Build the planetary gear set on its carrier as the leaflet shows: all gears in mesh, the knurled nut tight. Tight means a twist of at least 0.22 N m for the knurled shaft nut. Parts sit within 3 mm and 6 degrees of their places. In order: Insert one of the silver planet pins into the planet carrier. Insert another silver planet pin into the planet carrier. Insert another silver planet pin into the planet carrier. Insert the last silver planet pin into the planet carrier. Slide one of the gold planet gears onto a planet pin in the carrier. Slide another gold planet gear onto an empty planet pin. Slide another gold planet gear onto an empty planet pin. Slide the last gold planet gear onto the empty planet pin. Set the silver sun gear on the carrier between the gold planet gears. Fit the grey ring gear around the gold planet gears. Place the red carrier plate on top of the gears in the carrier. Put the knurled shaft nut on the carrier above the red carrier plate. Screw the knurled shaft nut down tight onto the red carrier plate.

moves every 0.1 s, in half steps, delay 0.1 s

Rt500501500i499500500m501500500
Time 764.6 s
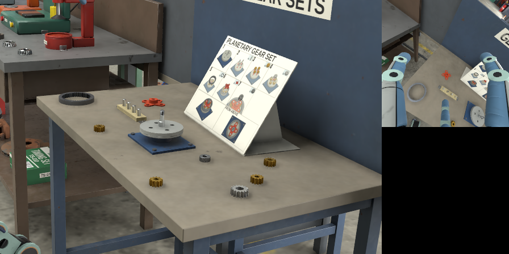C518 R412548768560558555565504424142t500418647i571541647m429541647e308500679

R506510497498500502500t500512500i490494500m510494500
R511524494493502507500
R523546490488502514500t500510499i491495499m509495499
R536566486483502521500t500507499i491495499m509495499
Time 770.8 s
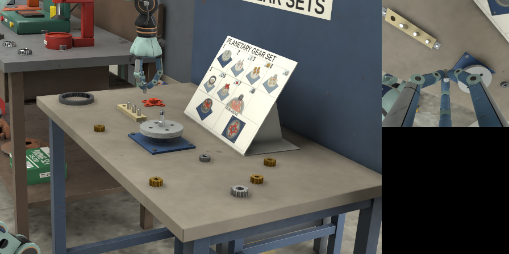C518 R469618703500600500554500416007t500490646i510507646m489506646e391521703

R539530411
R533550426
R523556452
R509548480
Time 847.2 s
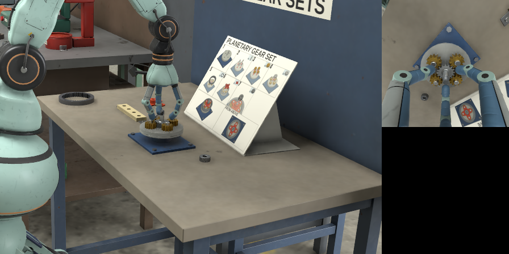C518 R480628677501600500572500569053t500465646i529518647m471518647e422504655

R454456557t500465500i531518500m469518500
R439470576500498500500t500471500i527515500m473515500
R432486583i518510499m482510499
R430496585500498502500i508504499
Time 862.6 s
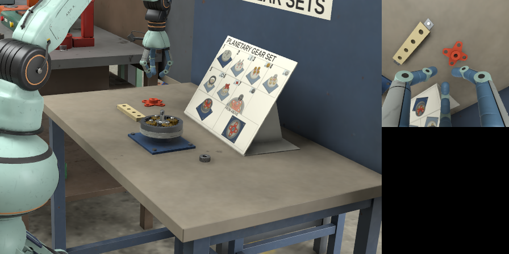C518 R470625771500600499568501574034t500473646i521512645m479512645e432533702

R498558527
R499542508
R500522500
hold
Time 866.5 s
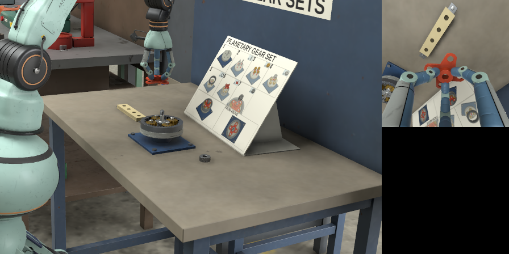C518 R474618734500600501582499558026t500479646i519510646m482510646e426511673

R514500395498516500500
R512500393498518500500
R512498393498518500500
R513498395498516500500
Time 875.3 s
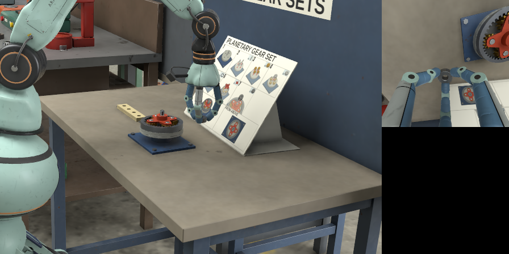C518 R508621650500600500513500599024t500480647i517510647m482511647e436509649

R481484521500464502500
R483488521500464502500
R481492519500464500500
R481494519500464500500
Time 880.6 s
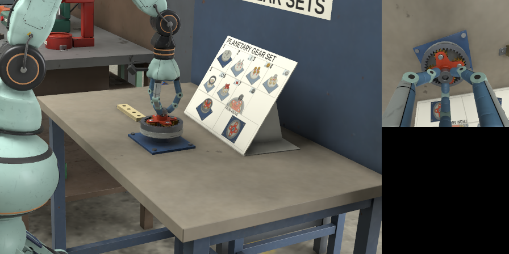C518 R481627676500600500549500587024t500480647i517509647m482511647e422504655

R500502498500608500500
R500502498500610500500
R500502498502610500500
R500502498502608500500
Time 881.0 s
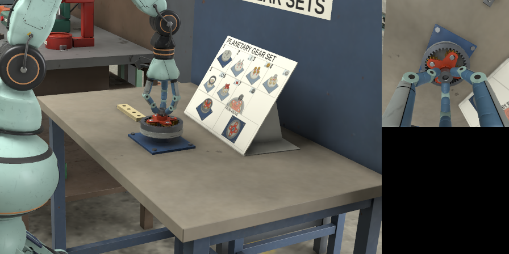C518 R481627676500600500597500524024t500480647i517509647m482511647e422504655

R500502498500608500500
R500502500500610500500
R500502498500608500500
R500502498500608500500
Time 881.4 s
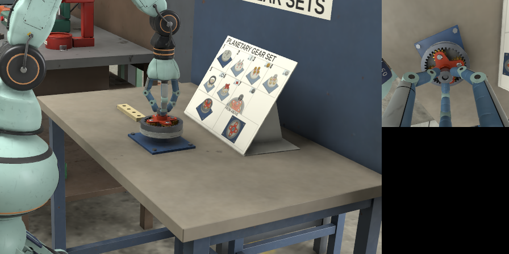C518 R481627676501600500584500446024t500480647i518509647m482511647e422504655

R498502498500608500500
R498502498500610500500
R498502498500608500500i484494493m513489493
R498502500500608500500
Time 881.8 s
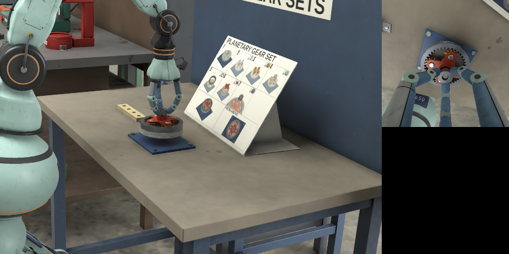C518 R481627676500600500517500402024t500480647i518509647m483511647e422504655

R498502500500608500500
R498502498500610500500
R498502498500610500500
R498502500500600500500
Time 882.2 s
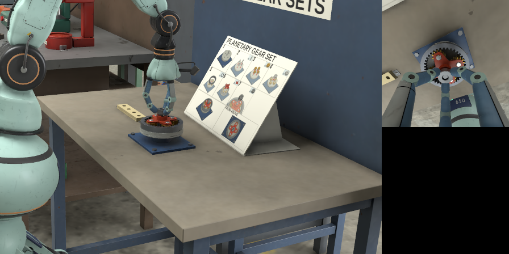C518 R481627676500600500440500420024t500480647i517509647m482510647e423504655

R498502500500562500500
R498502500500522500500
hold
hold
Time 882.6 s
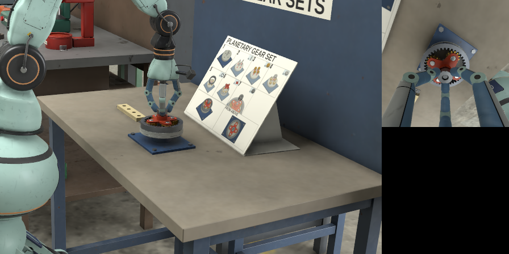C518 R481627676500600500415500448024t500480647i517509647m482510647e423504655

R498502500500490500500t500506498i492497497m507495497
R498502500500472500500t500501500i499500500m501500500
R498502500498438502500t500498500i502501500m498501500
R498504500498406502500t500496500i504502500m497502500
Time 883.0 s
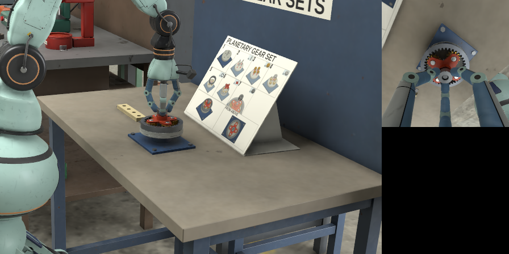C518 R481627676500600500423500436026t500479647i518510647m481511647e423504655

R500502500500392500500t500496499m497502499
R500500500500390500500i503501500m498502500
R500498500500390500500t500499500m499501500
R500500500500390500500
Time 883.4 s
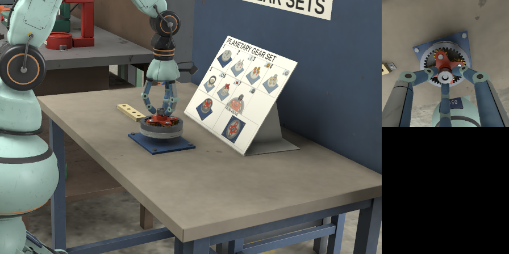C518 R481627676500600499493499400034t500475647i522512647m479512647e423504655

R500500500500390500500
R500500500500392500500
R500500500500390500500
R500500500500390500500
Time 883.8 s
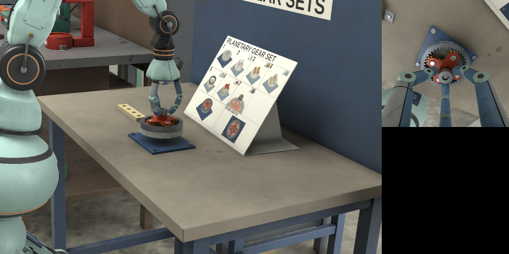C518 R481627676501600500568499427034t500475647i522512647m478513647e422504655

R500500500500392500500
R500500500498390500500
R500500500498390500500
R500500500500390500500
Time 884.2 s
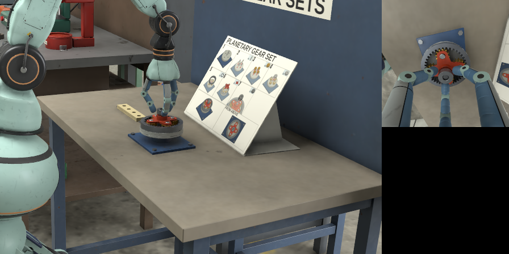C518 R481627676501600500600499501034t500475647i522512647m478513647e422504655

R500500500500392502500
R500500500500390500500
R500500500500392500500
R500498500498390500500
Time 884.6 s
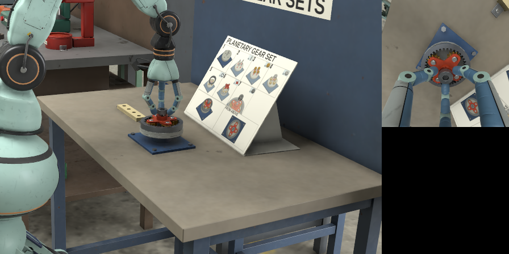C518 R481627676500600501567499574034t500475647i522512647m478513647e423504655

R500500500498392500500
R500500500500392500500
R500500500500390500500
R500500500500390500500
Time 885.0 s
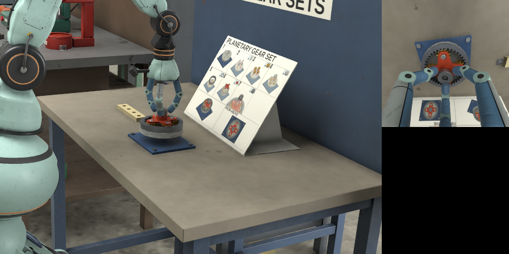C518 R481627676500600500492500600034t500475647i522512647m478513647e423504655

R500500500500390500500
R502500500500390500500
R500500500500392500500
R500500500500390500500
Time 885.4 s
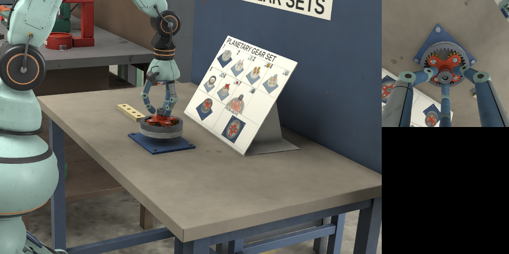C518 R481627676499600500421499561034t500475647i522512647m478513647e423504655

R500498500500390498500
R500498500500398498500
R500500500500436500500
hold
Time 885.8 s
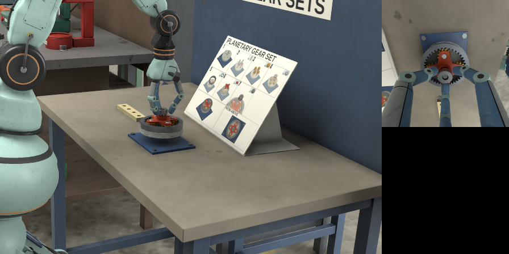C518 R481627676500600500400500496034t500475647i522512647m478513647e422504655

R500500500500496500500
hold
hold
R500500500500512500500t500506500i494497500m505497500
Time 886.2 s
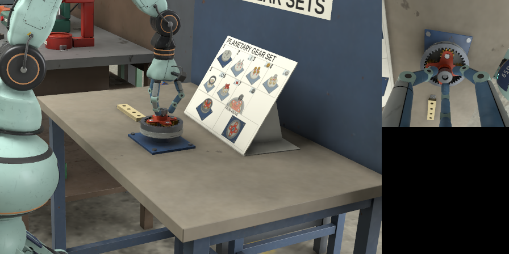C518 R481627676500600500401500485034t500475647i522512647m478513647e423504655

R500500500500528500500
R500500500500562500500t500506500i494497500
R500500500500594500500t500502499i498499499m501499499
R500502500500606500500t500506497i493497496m506495497
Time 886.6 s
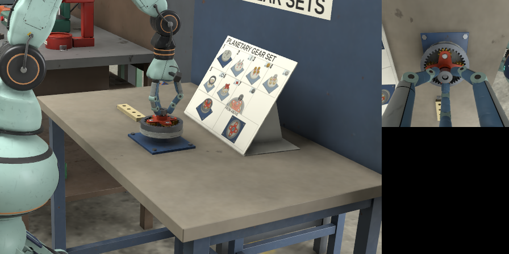C518 R481627676500600500401500510027t500478648i518510648m482511647e423504655

R500502500500608500500t500510495i488494493m511492494
R500500500500608500500t500513494i484492492m514490492
R500500500500610500500t500512495i485492493
R500500500500610500500
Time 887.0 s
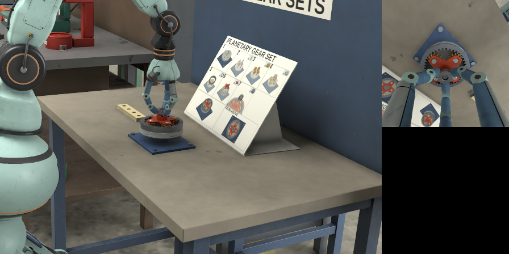C518 R481627676500600500439500579024t500480647i517509646m482511646e423504655

R500498500500608500500i486493493
R500498500502610500500
R500500500502608500500
R500500498500610500500
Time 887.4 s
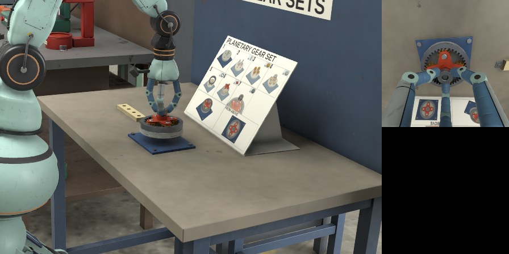C518 R481627676500600501527499596024t500480647i517509647m483511646e423504655

R500498498500608500500
R500498500500608500500
R500500498500610500500
R500500498500610500500
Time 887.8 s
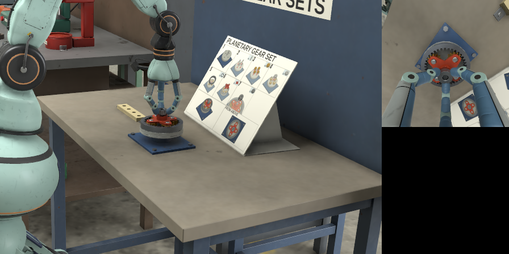C518 R481627676500600500589500546024t500480646i517510647m483511646e423504655

R500498498502610500500i485493493m513489493
R500498498502608500500
R500500498500608500500
R498500500500610500500
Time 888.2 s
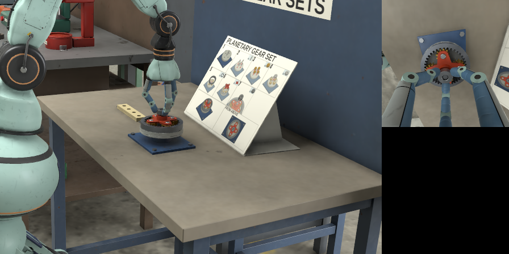C518 R481627676500600500594500466024t500480647i517510647m483511646e423504655

R498498500500610500500
R498498498500610500500
R498500498500610500500
R498500498500608500500
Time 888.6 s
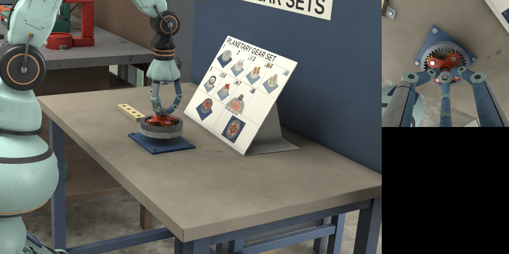C518 R481627676500600500539500408024t500480647i517510647m483511646e423504655

R498498500500610500500
R498498500500610500500m512488493
R498500500500610500500
R498500500500610500500
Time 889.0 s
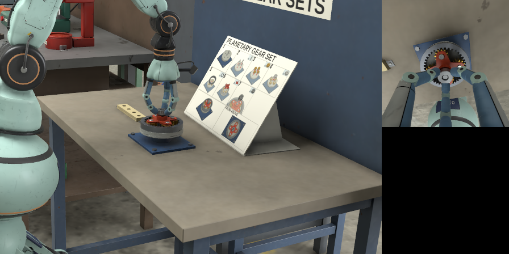C518 R481627676500600500458500409024t500480647i517509647m483511646e423504655

R498498500500602500500
R498498500500564500500
hold
hold
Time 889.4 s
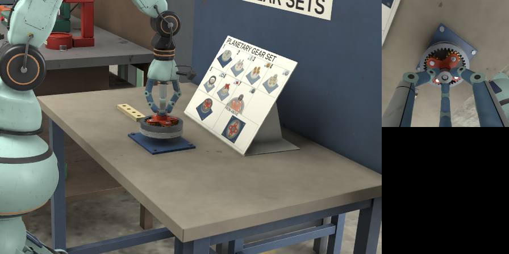C518 R481627676500600499415500448024t500479647i517509647m482510646e423504655

hold
R500500500500488500500t500506498i492497497m507495497
R500498500500472500500t500501500i499500500m501500500
R498498502500438500500t500498500i502501500m498501500
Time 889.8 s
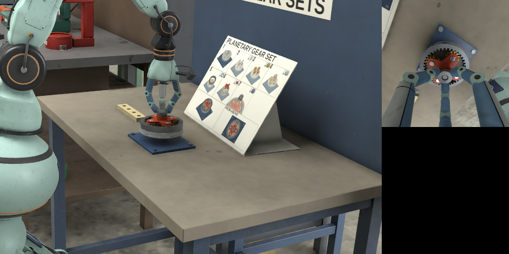C518 R481627676500600499418500443025t500479647i517510647m482510647e423504655

R498500502500408500500t500496500i504501500m497502500
R500500500500394500500
R500500500500390500500
R500500500500390500500i502501500
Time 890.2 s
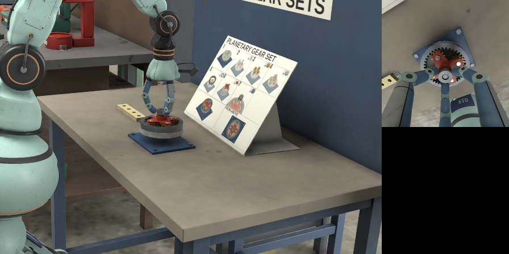C518 R481627676500600500472500404032t500475647i520511647m479512647e423504655

R500500500500392500500
R500500500500390500500
R500500500500390500500
R500500500498392500500
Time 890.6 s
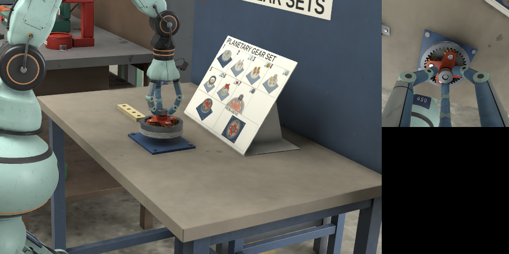C518 R481627676501600500552500415034t500475647i522512647m478512647e422504655

R500500498498390500500
R500500500500390500500
R500500500500390500500
R500500500500390500500
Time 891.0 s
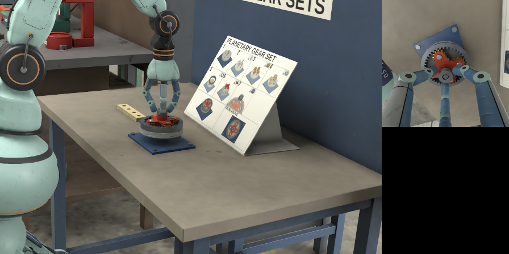C518 R481627676501600500598499481034t500475647i522512647m478512647e422504655

R500500500500392502500
R500500500498390500500
R500502500498390500500
R500500500500392500500
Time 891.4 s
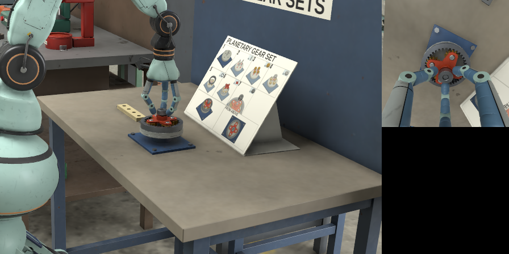C518 R481627676500600500586500550034t500475647i522512647m478512647e423504655

R500500500500392500500
R500500500500390500500
R500500500500390500500
R500500500500390500500
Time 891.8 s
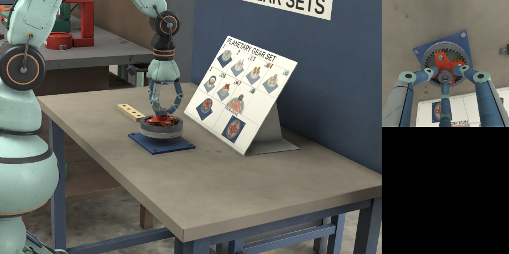C518 R481627676500600501512499599034t500475647i522512647m478512647e423504655

R500500500498392500500
R500500500498392500500
R500500500500390500500
R500500500500390500500
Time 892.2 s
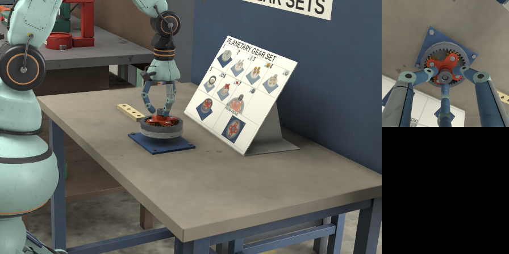C518 R481627676499600500435500576034t500475647i522512647m478512647e423504655

R500500500500390500500
R500500500500392500500
R500500500500398500500
R500500500500436500500
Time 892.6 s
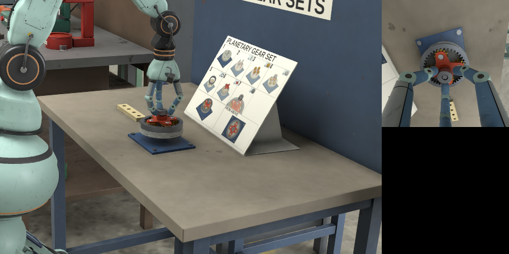C518 R481627676499600500401499514034t500475647i522512647m478512647e423504655

hold
hold
hold
R500500500500512500500t500507500i494497500m505497500
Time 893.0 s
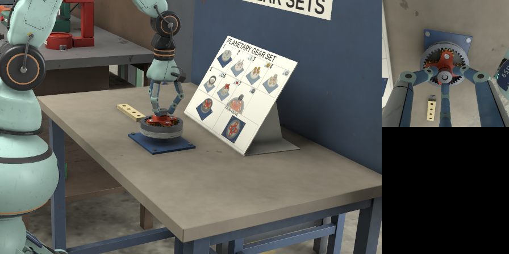C518 R481627676499600500401499486034t500475647i522512647m478512647e423504655

R500500500500528500500
R500500500500560500500t500507499m505497499
R500500500500592500500t500504498i498499499m502499499
R500500500500606500500t500507497i493496497m507496497
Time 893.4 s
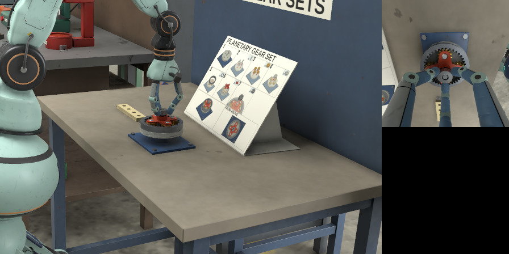C518 R481627676499600500402499519027t500479648i518510648m482511647e423504655

R500500500500610500500t500511495i488493493m512493494
R500500500500610500500t500514494i484491492m515490492
R500500500500610500500
R498498500500610500500m513490493
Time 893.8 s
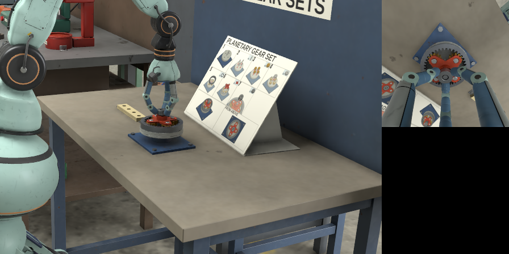C518 R481628676499600500447500585024t500480647i518510647m483511647e423504655

R498498500500608500500
R500498500500610500500
R500498498500610500500
R500498498500608500500
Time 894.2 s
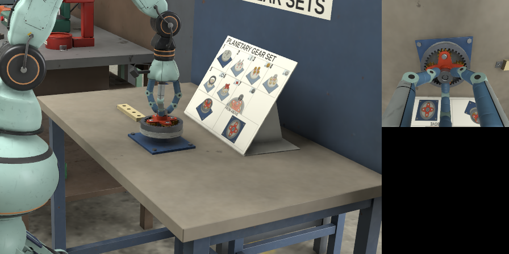C518 R481628676500600500527500596024t500480647i517510647m483510647e423504655

R500498500500610500500
R500500500500610500500
R498498500500610500500
R498498500500608500500
